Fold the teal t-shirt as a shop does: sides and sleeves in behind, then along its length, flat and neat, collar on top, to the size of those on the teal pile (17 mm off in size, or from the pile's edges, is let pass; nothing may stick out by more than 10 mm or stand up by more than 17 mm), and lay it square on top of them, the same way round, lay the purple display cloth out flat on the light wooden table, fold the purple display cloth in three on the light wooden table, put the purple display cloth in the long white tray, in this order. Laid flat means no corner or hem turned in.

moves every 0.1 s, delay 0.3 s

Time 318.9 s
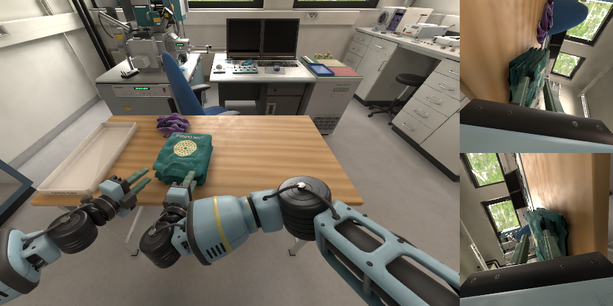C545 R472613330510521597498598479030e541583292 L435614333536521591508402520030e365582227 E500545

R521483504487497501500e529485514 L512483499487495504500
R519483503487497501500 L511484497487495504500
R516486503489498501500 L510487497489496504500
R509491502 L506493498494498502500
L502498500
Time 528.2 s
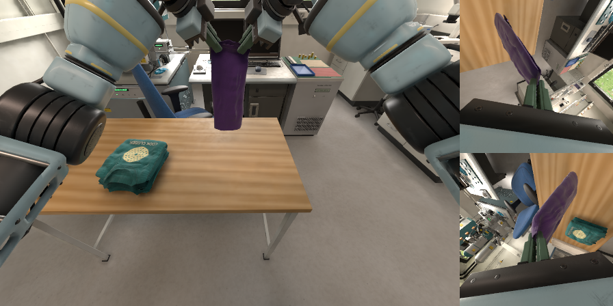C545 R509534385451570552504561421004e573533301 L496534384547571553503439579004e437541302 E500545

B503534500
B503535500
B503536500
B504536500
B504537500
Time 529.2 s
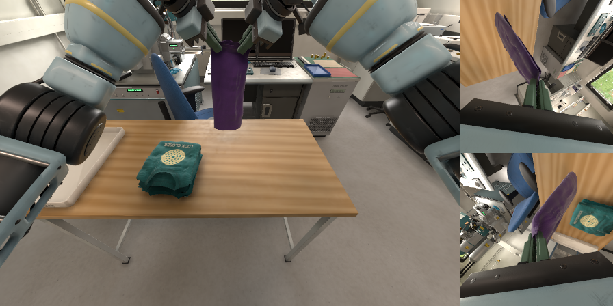C545 R509534385451570552504561421004e573533301 L496534384547571553503439579004e437541302 E500545

B504541500
B504541500
B504541500
B504542499
B504542499
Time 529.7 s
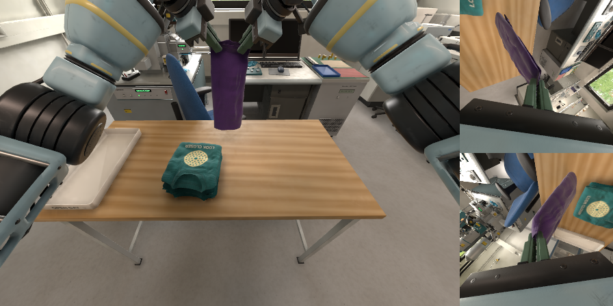C545 R509534385451570552504561421004e573533302 L496534384547571553503439579004e437541302 E500545

B504541500
B504541501
B504541500
B504542500
B504542500
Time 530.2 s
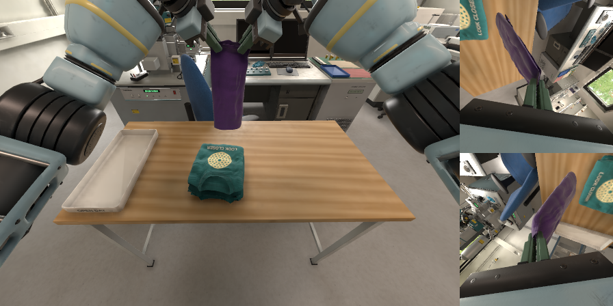C545 R509534385451570552504561421004e573533301 L496534384547571553503439579004e437541302 E500545

B504541500
B504540500
B504540500
B504539500
B504539500
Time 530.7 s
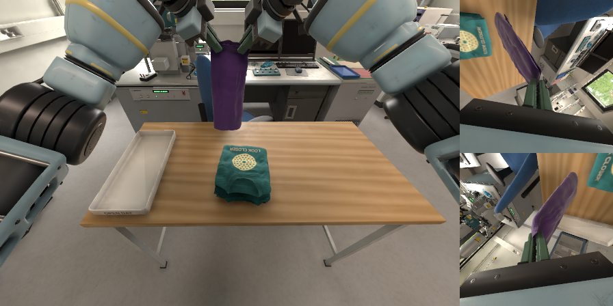C545 R509534385451570552504561421004e573533301 L496534384547571553503439579004e437541302 E500545

B504538500
B503537500
B503537500
B504536500
B504535500
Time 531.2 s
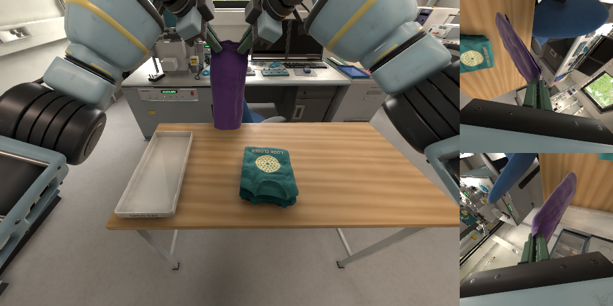C545 R509534385451570552504561421004e573533301 L496534384547571553503439579004e437541302 E500545

B503534500
B503533499
B503532499
B503530500
B503529501
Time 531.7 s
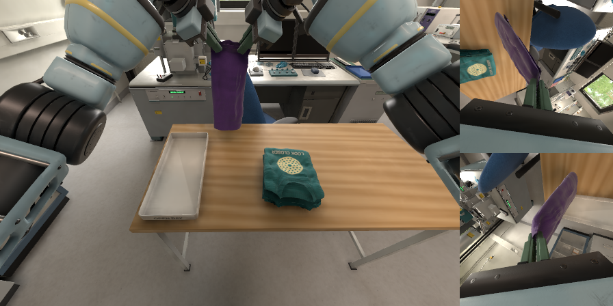C545 R509534385451570552504561421004e573533301 L496534384547571553503439579004e437541302 E500545

B503528500
B502527500
B502526500
B502525500
B503523500
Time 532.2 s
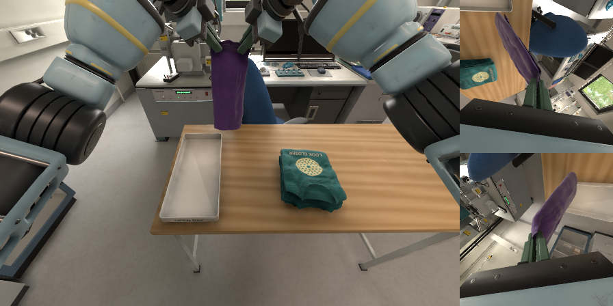C545 R509534385451570552504561421004e573533301 L496534384547571553503439579004e438541302 E500545

B502521500
B502520500
B502518500
B502517500
B501515500
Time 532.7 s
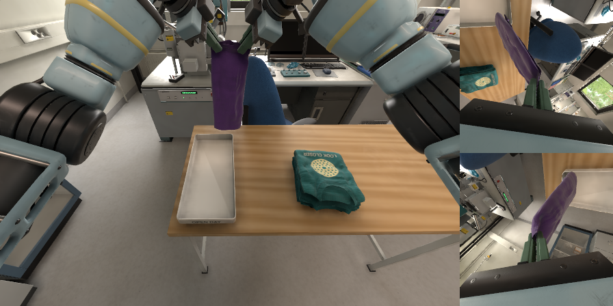C545 R509534385451570552504561421004e574533301 L496534383547571553503439579004e438541301 E500545

B501514500
B501512500
B501510500
B501508500
B501507500
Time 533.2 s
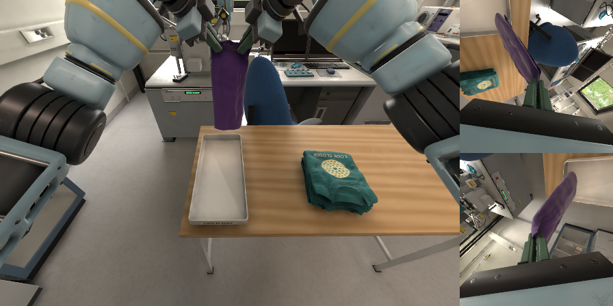C545 R509534385451570552504561421004e574533301 L496534384547571553503439579004e438541302 E500545

B501505500
B500504500
hold
hold
hold
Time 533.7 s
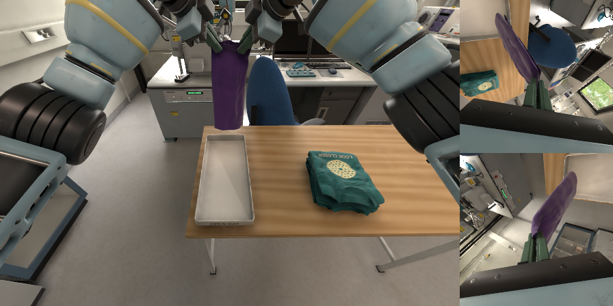C545 R509534385451570552504561421004e575533301 L496534384547571553503439579004e439541302 E500545

hold
hold
hold
hold
hold
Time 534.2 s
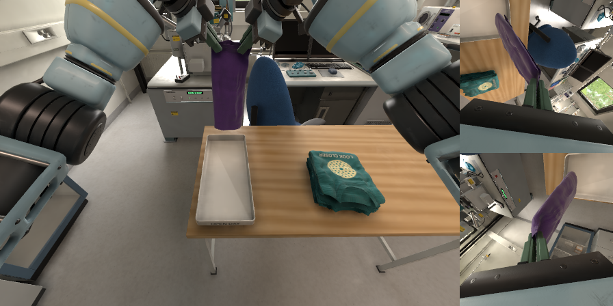C545 R509534385451570552504561421004e575533301 L496534384547571553503439579004e439541302 E500545

hold
hold
hold
hold
hold
hold
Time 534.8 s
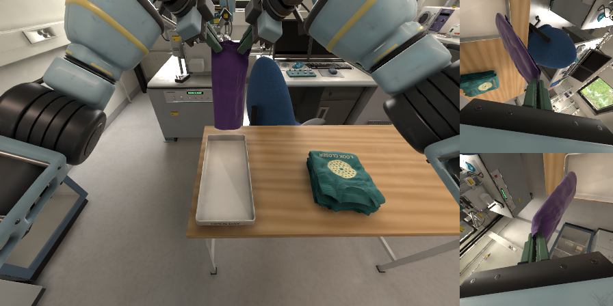C545 R509534385451570552504561421004e575533301 L496534384547571553503439579004e439541302 E500545

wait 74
R499504503 L500504502
R499509506 L499508505
R499512508 L499512507
R499512508 L499512507
R499513507 L499513507
R498514506 L498514507
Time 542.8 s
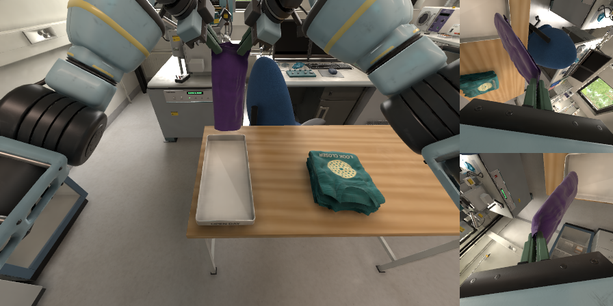C545 R509537387451570552504561421004e574534302 L496536385547571553503439579004e439543302 E500545

R498516507 L498516507
R498518507 L498517507
R499519505 L498518506
R499519503 L498520504
R499521502 L499521501
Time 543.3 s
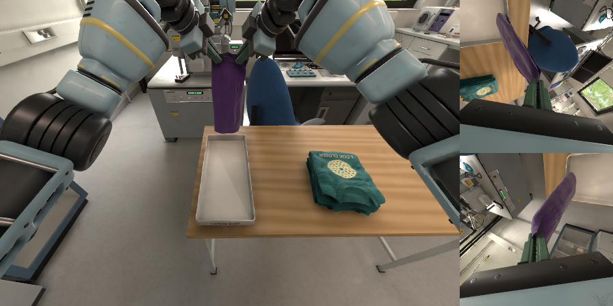C545 R508544390451570552504561421004e572538302 L495544389547571553503439579004e439547302 E500545

R499522500 L499522499
R499523497 L498522497
R499523494 L498523494
R499523490 L499522491
R499521487e517514498 L499522488
